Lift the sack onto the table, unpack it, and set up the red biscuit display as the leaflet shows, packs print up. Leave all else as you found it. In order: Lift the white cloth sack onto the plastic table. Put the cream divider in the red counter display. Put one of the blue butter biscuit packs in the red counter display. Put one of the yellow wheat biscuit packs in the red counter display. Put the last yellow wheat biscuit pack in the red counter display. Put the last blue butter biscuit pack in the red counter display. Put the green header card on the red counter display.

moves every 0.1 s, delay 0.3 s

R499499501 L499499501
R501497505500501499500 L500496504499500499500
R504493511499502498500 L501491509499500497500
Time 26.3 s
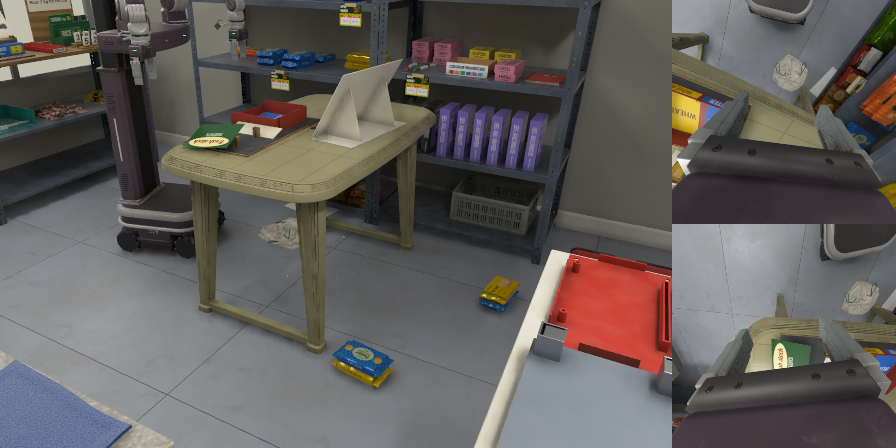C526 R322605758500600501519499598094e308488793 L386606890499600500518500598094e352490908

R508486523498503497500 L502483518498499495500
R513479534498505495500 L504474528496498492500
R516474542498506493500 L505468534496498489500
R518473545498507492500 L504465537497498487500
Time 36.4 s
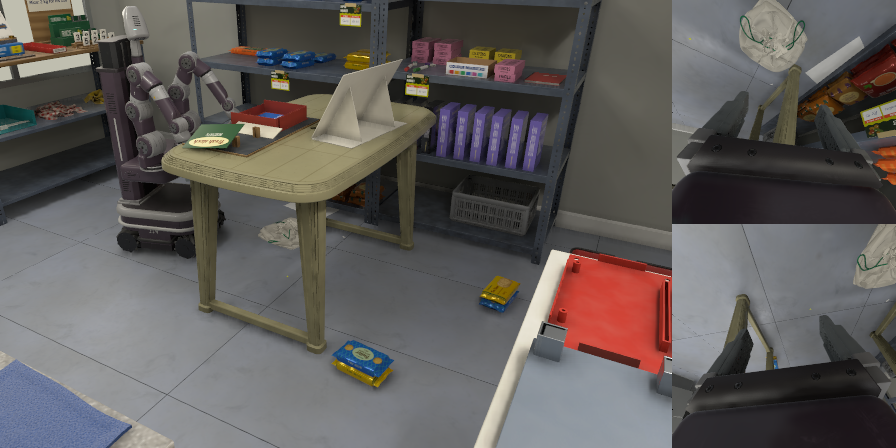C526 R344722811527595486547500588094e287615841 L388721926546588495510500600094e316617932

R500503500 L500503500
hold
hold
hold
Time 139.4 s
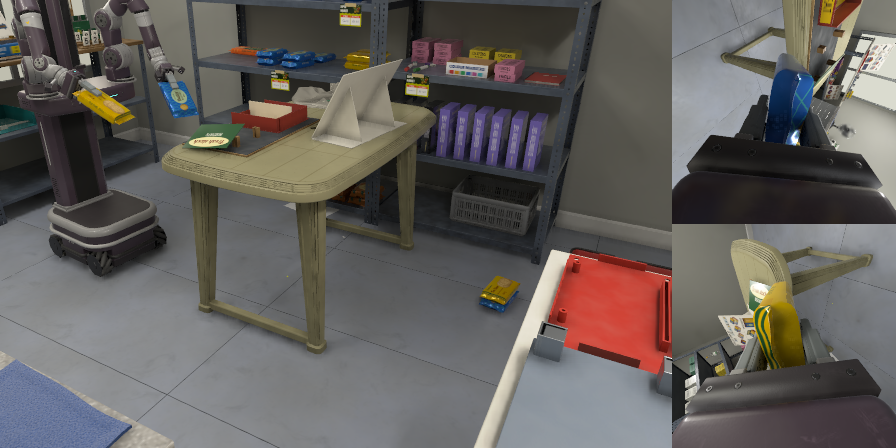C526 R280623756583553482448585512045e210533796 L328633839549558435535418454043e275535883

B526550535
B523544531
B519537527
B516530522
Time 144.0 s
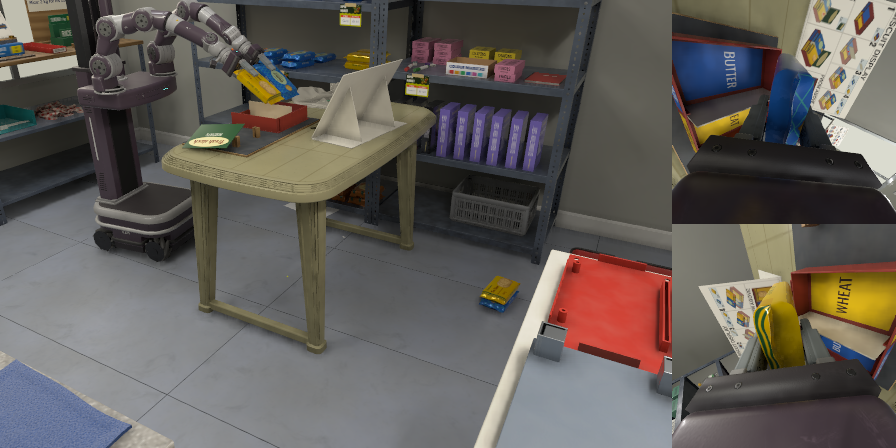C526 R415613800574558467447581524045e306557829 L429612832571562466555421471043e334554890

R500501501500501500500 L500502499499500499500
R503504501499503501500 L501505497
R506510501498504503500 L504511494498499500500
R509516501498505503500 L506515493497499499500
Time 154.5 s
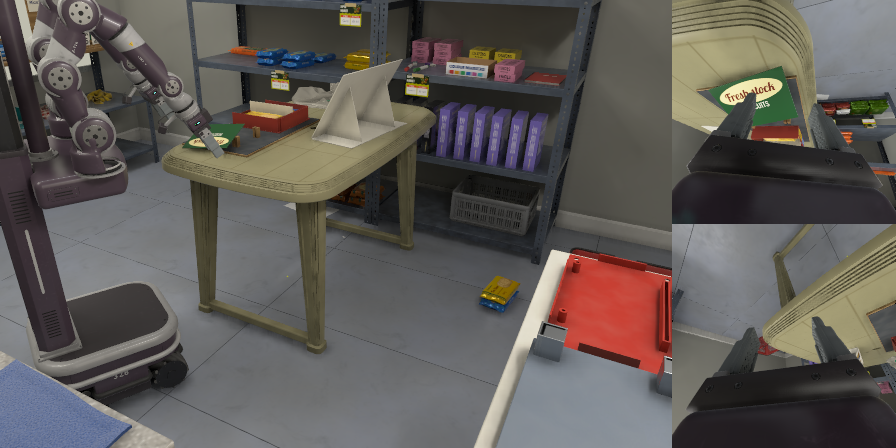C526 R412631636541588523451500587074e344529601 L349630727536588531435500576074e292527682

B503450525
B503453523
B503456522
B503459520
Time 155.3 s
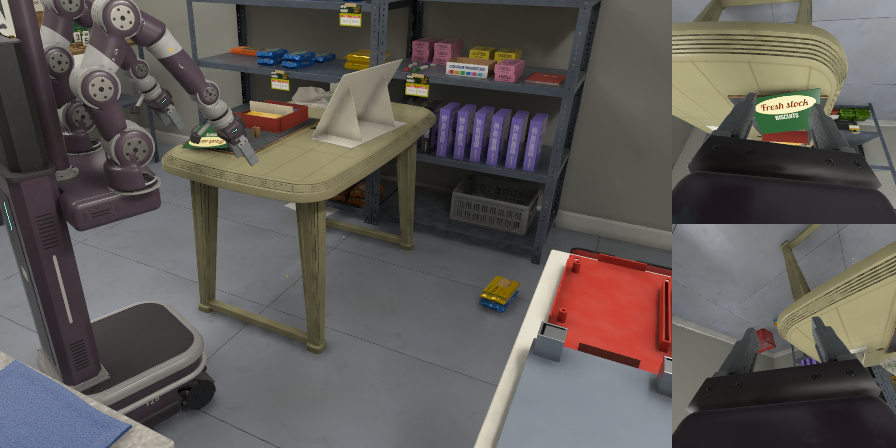C526 R438631620537588528439500579074e376529575 L362630701531588536425500566074e313527647

B501476512
B501480510
B501484508
B501487507
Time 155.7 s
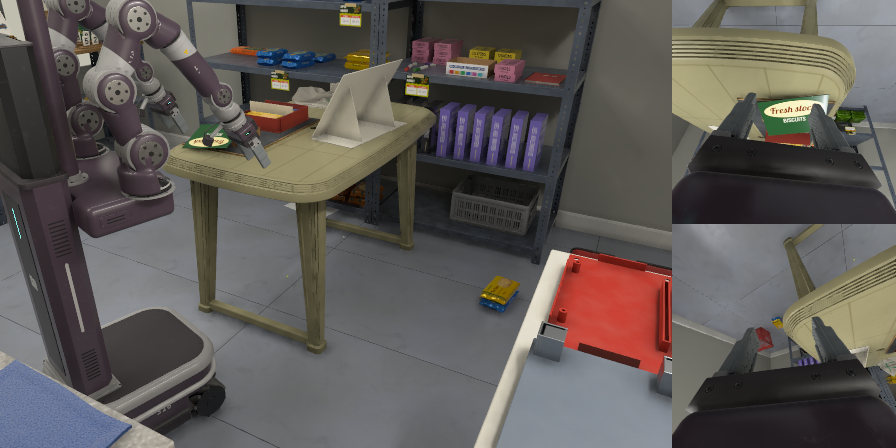C526 R446631616536588530436500577074e387529568 L366630693529588537422500562074e321527637

B500491505
B500495502
B500497501
B502496500
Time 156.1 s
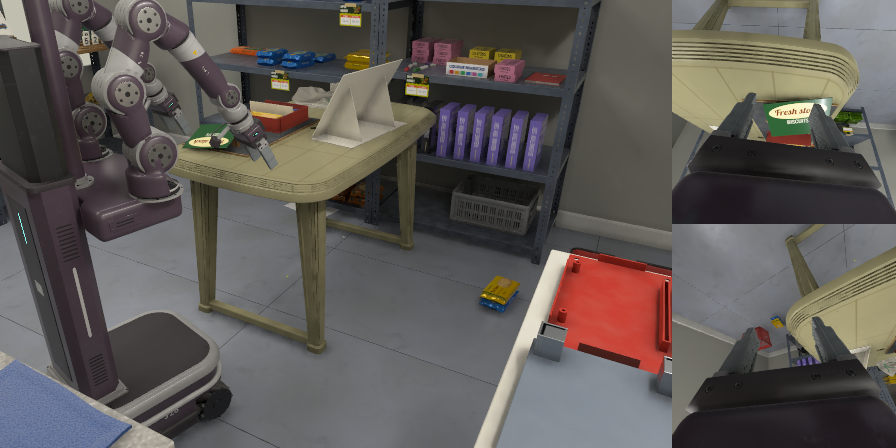C526 R450631614535588531434500575074e393529564 L369630689528588538420500560074e325527632

B505491499
B508485499
B511479499
B514474498
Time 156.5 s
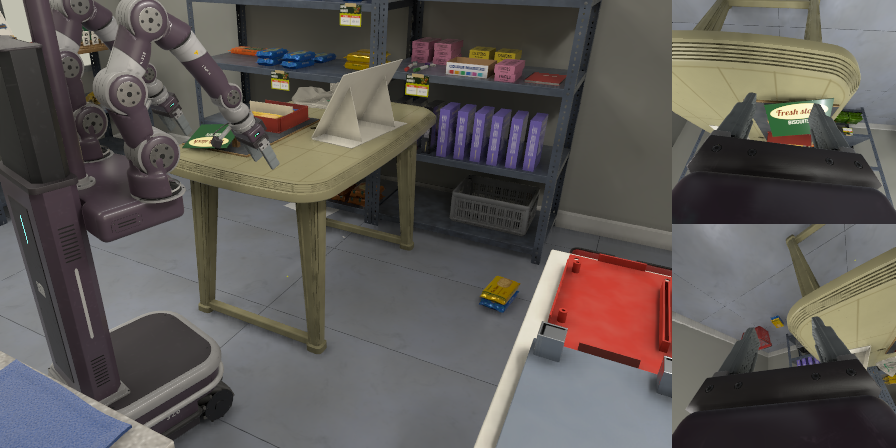C526 R451630614536588531434500575074e395529563 L370630689528588538420500560074e326527630

B517468497
B519463497
B522458497
B524454497
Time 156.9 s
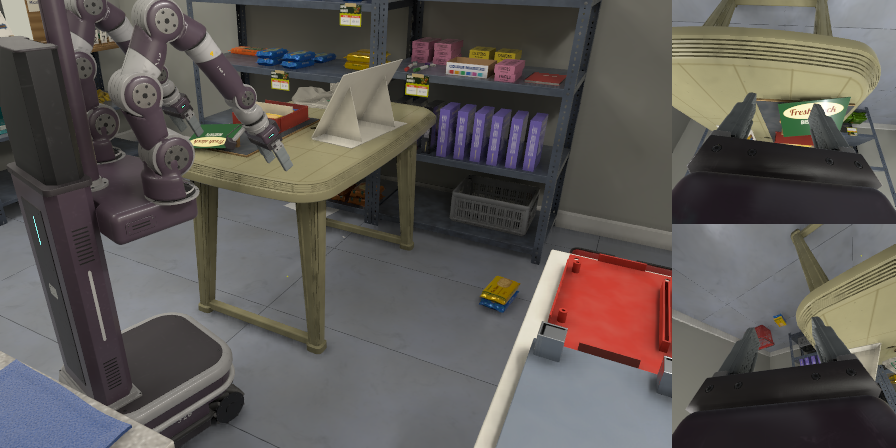C526 R461630611536588531434501575074e404529561 L379630686528588538420500561074e336527628

B526450496
B528446496
B530444496
B531441496
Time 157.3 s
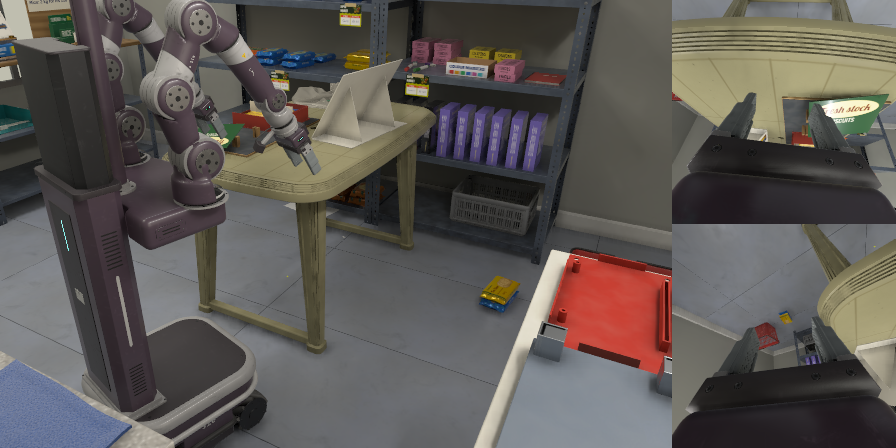C526 R484630603536588530435500576074e424529555 L403630680529588537421500561074e356527623

B532439496
B533437495
B533436495
B533436495
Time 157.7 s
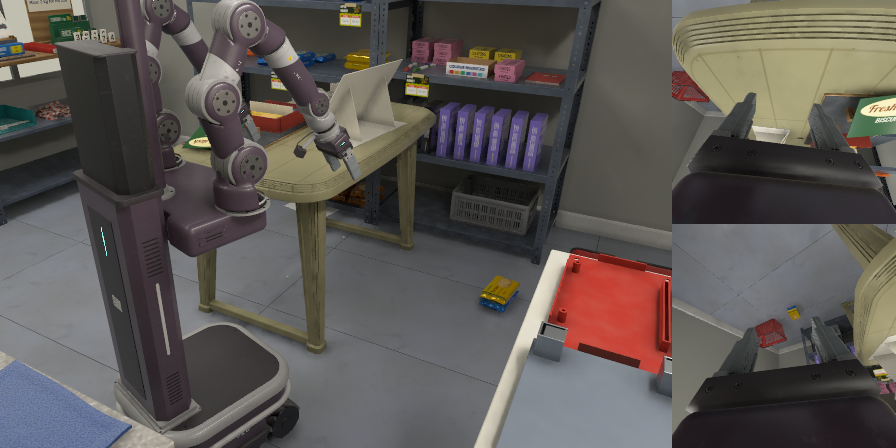C526 R511630594536588530436500577074e450529547 L432630672529588537422500562074e383527615

B533436496
B534436496
B533437495
B532439495
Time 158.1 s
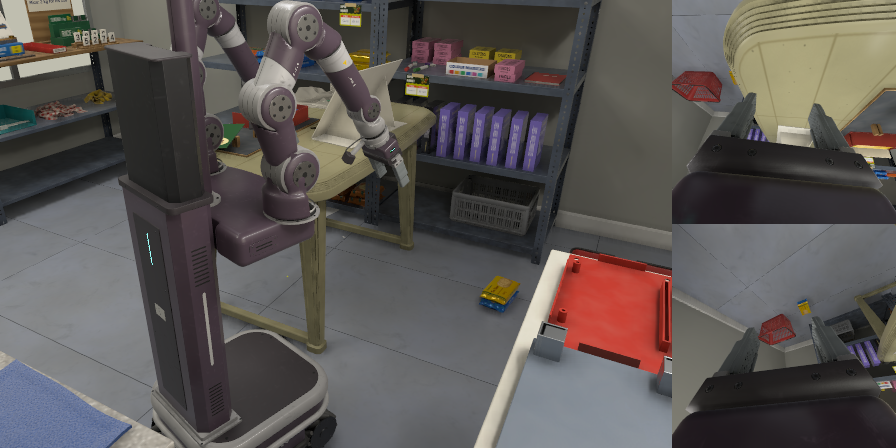C526 R542631584537588529437500578074e480529537 L464630662530588537423500564074e414527607

B531441496
B529444496
B527448496
B526450496
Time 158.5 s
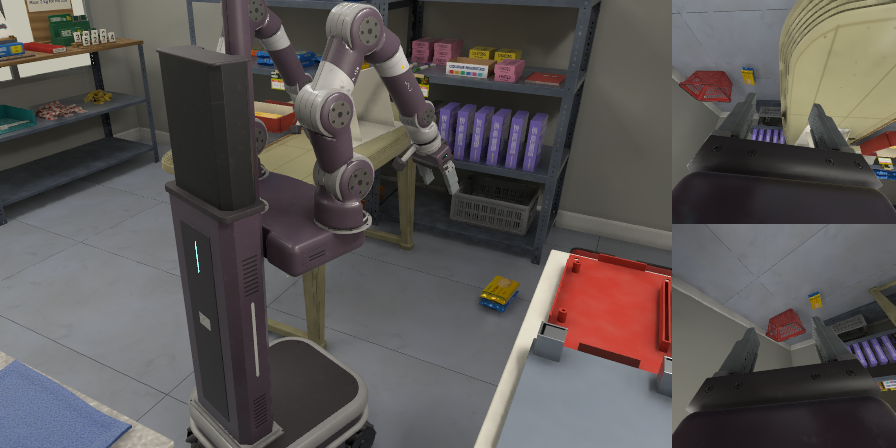C526 R572631573537588529438500578074e509529527 L495630652530588536424500565074e444527598

B524455497
B521459497
B519464497
B516469498
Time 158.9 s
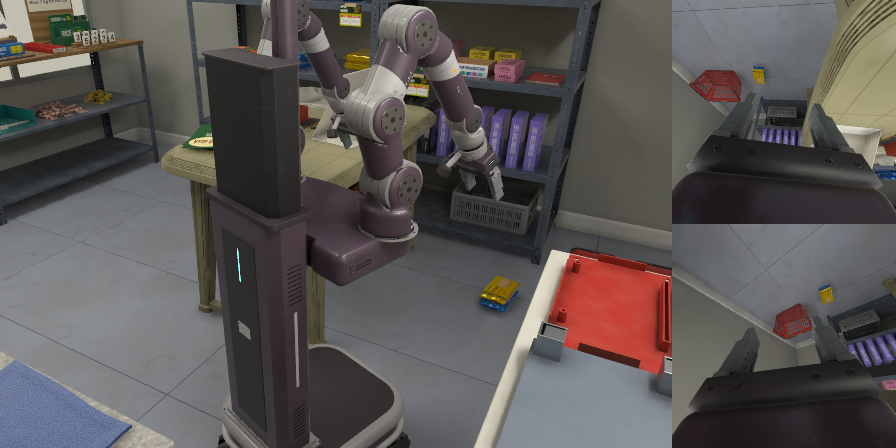C526 R596631563537588529439500579074e534529518 L520630644531588536424500565074e470527590

B513475499
B510480499
B508486499
B505492499
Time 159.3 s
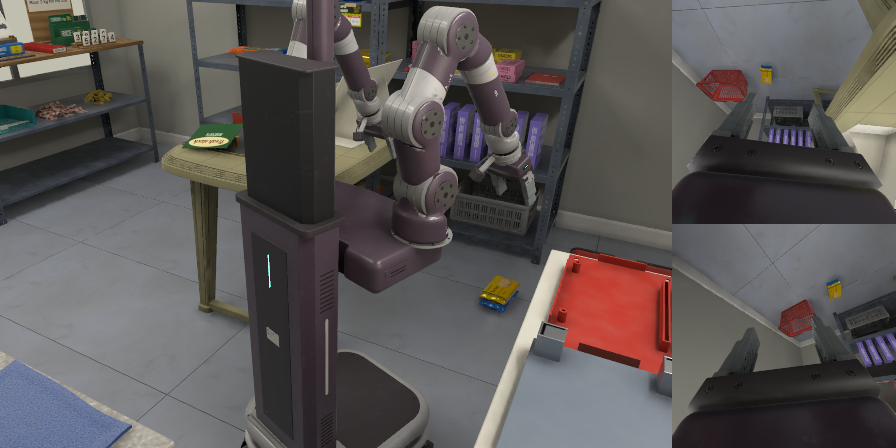C526 R611631558537588528439500579074e551529512 L535630639531588536425499566074e488527584

hold
hold
hold
hold
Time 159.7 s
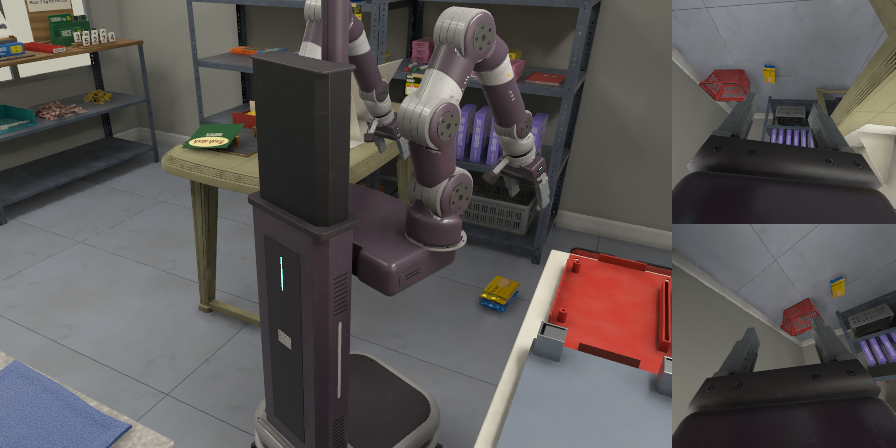C526 R619631555537588528440500580074e558529509 L543630636531588536425499566074e495527581

hold
B501500500
B506500500
B514500501
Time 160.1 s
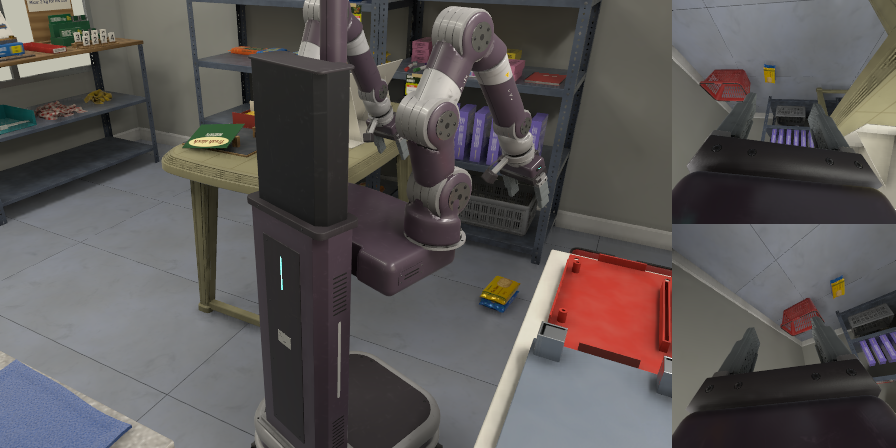C526 R618631555538588528440500580074e558529509 L543630636531588536425500566074e495527581

B523500501
B532500501
B540500501
B547500501
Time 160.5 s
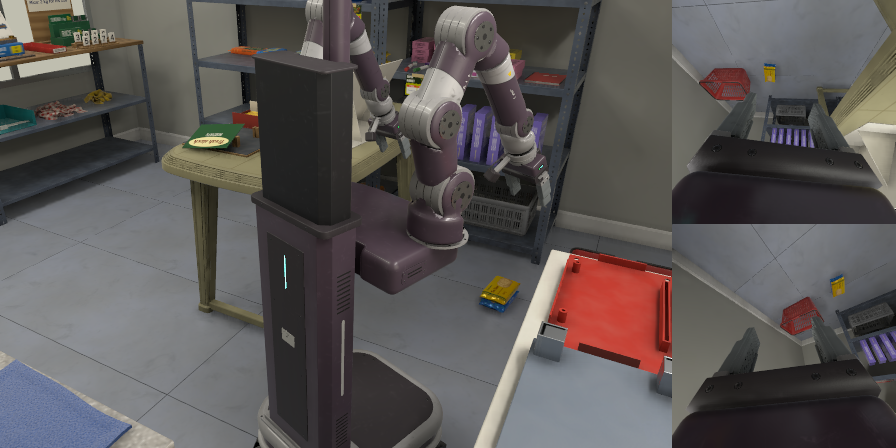C526 R621630558538588528439500580074e560529511 L545630639531588536425500566074e497527583

B553500502
B558501502
B563501502
B567500502
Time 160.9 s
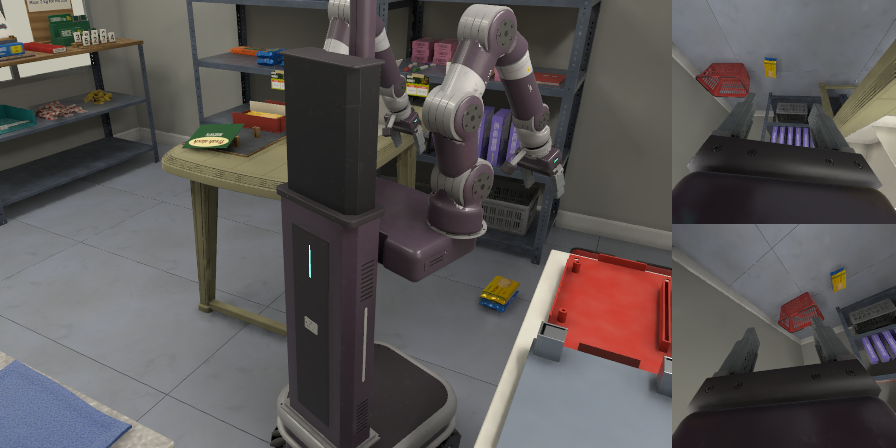C526 R634630571538588528439500579074e572529523 L558630652531588536425500566074e509527595

B569500503
B570500503
B569500502
B569500502
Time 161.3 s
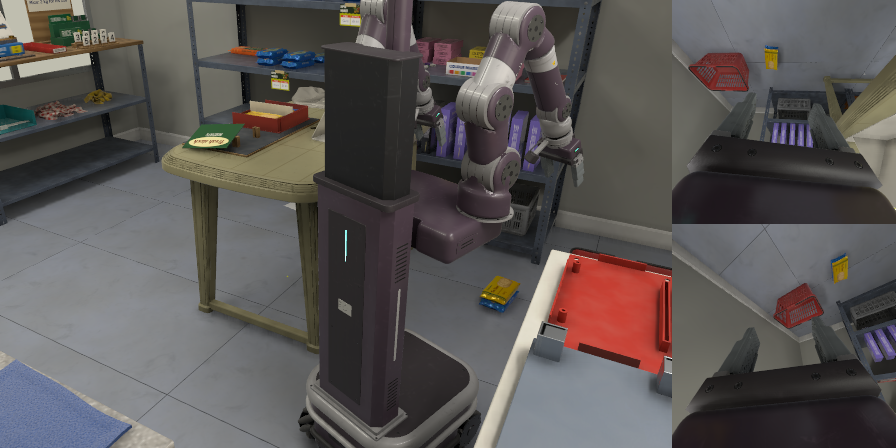C526 R654630591537588529439500579074e592529542 L578630671531588536424500565074e528527613

B565501502
B562501502
B557500502
B552500502
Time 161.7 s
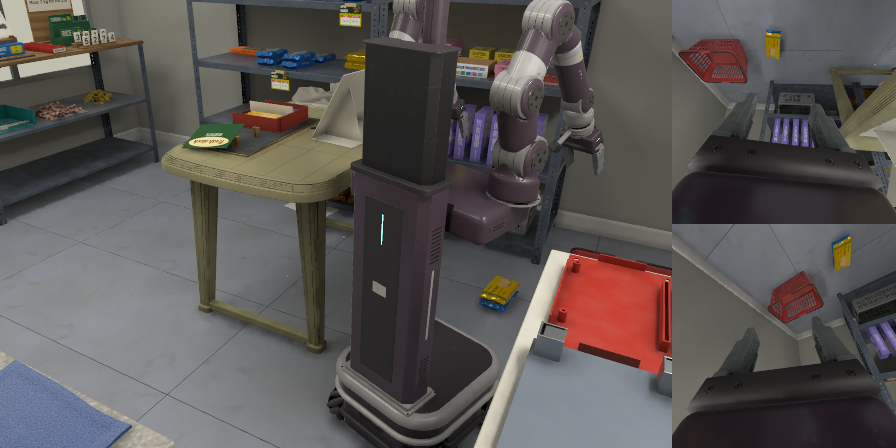C526 R676631613537588529438500579074e614529563 L599630693530588536424500565074e550527634

B545500502
B538500501
B530500501
B521500501
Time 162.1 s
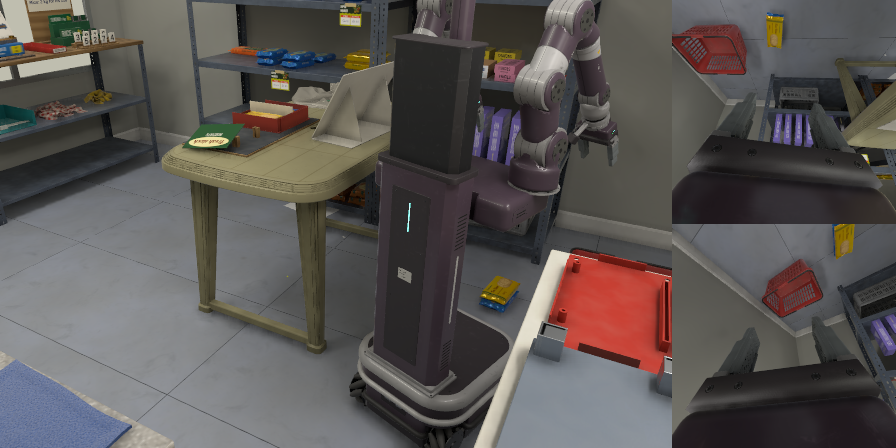C526 R693631630537588529438500578074e632529581 L616630710530588536423500564074e567527652

B511500500
B505502498
B509508493
B520516484
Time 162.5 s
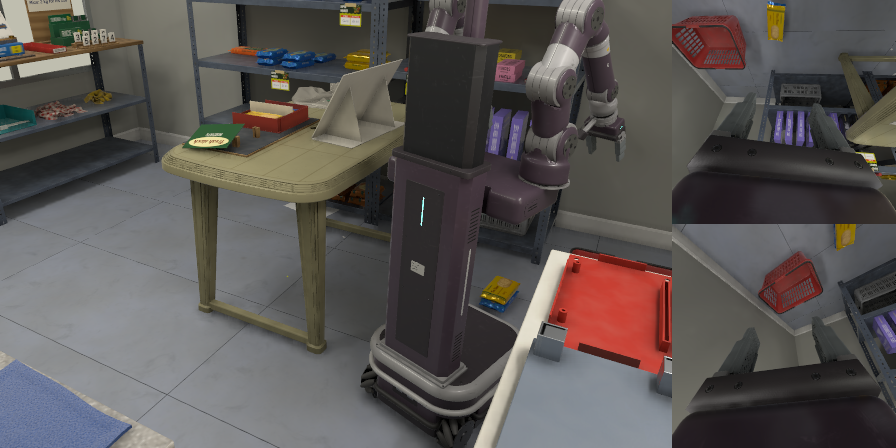C526 R702631639537588529437500578074e642529591 L624630718530588536423500564074e577527661

B531525474
B539531468
B544535464
B545535463
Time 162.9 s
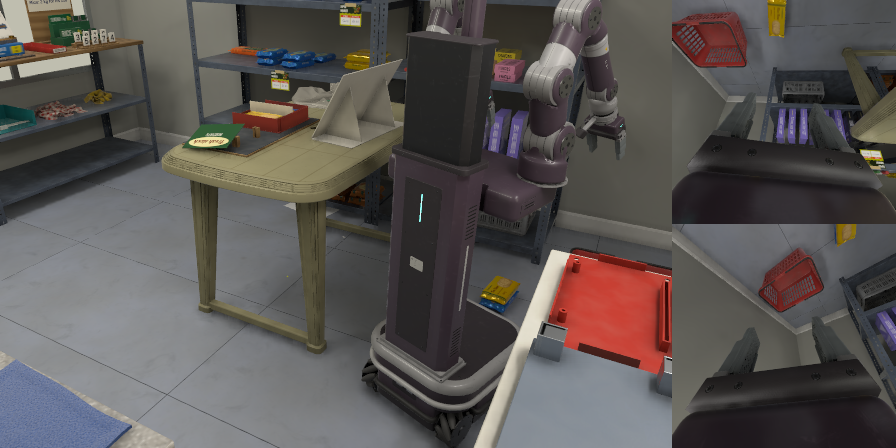C526 R703630642538588528440500580074e643529596 L628630723531588536425499567074e579527668

B542533465
B536528471
B527522478
B515513487
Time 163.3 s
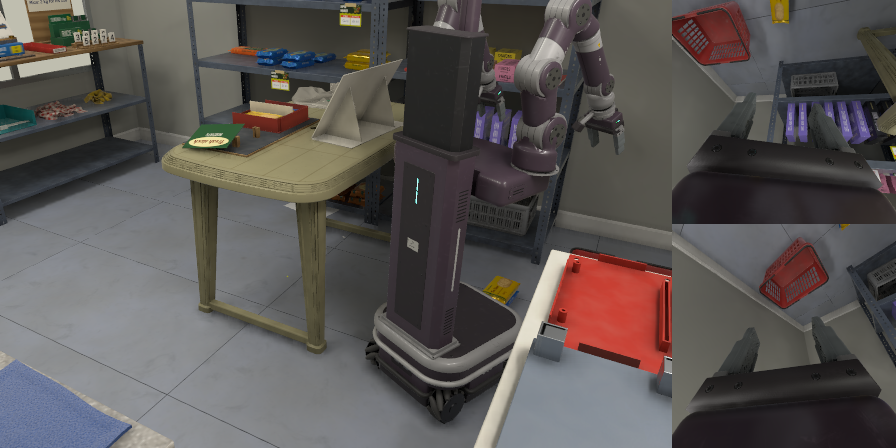C526 R709630655541588524449501586074e644529614 L644630744535588532433500574074e589527692

hold
hold
hold
hold
